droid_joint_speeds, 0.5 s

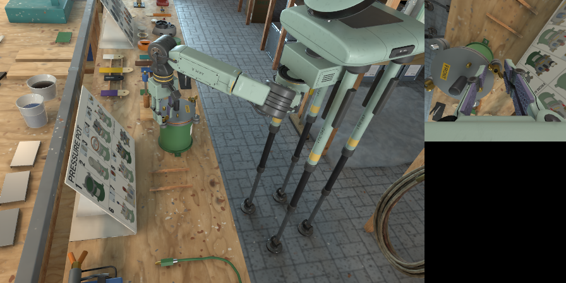R joints -43 118 81 90 61 98 -153, 724 -66 187, 0 0 -100, 98 20 0, 35. Torso joints 597. Base. Camera 1034 755 879, -40 -62 -67, -88 46 10

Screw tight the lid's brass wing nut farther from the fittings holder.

[0.01, -0.02, -0.02, 0.00, 0.02, 0.03, 0.09, 0.91, 0.000, 0.000, 0.000, 0.000]
